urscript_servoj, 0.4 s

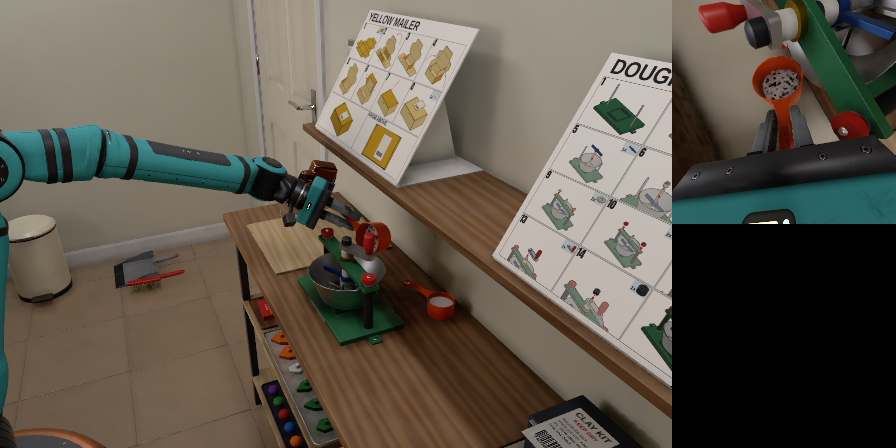R joints -21 11 101 -76 42 10, 888 166 167, 82 -38 -43, -36 25 -90, 20. Base. Camera 557 -900 722, 23 86 -45, 96 -27 -2
servoj([-0.3697, 0.2004, 1.7588, -1.3291, 0.7296, 0.1768])
rq_move(209)
set_base([0.000, 0.000, 0.0000])

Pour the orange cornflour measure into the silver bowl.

servoj([-0.3642, 0.1865, 1.8049, -1.4745, 0.6970, 0.4241])
rq_move(255)
set_base([0.000, 0.000, -0.0003])
